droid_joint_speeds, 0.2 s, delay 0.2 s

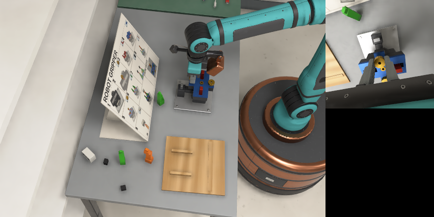R joints 9 -3 104 0 80 -163, 613 -86 958, 0 0 -100, -44 -90 0, 23. Camera 1012 660 2082, -18 -49 -85, -95 32 2

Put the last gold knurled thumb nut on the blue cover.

[0.00, 0.00, 0.04, 0.00, -0.04, 0.00, 1.00]
